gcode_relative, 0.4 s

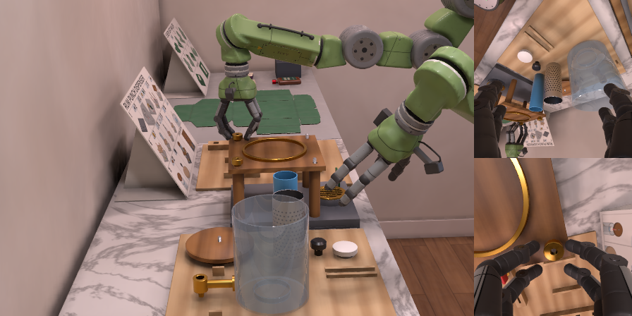R 647 -260 172, 1 0 -100, 93 -38 0, 32, tips 18 -24 146, 18 24 146, -18 23 147, -18 -23 146. L 512 274 242, 33 -47 -82, 82 57 0, 126, tips 18 74 146, 18 -74 147, -18 -74 147, -18 74 146. Base. Camera 904 1312 697, -15 -93 -35, -98 17 -4

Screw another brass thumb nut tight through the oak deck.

T1 G91 G1 X0.2 Y-4.6 Z-0.5 A0.0 B0.0 C3.3 S33.5
T1 M100 (index) 0.0 -2.8 -0.1
T2 G91 G1 X0.1 Y-0.8 Z0.2
